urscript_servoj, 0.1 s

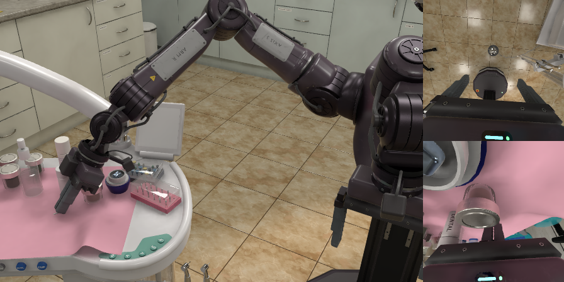R joints -23 130 -15 85 -22 11 -36, 557 -637 17, 53 -30 -80, 49 87 -1, 2. L joints 142 -4 -127 70 -74 62 155, 512 -5 167, 0 0 -100, 0 -100 0, 110. Torso joints 552. Camera 1020 26 611, -74 -45 -50, -52 85 0
servoj([-0.3959, 2.2648, -0.2625, 1.4864, -0.3887, 0.1867, -0.6239]) # right
rq_move(250) # right
servoj([2.4830, -0.0773, -2.2214, 1.2249, -1.2932, 1.0823, 2.7102]) # left
rq_move(0) # left
set_torso([0.552])

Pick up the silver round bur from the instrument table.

servoj([-0.3887, 2.2674, -0.2653, 1.4878, -0.3925, 0.1915, -0.6244]) # right
rq_move(248) # right
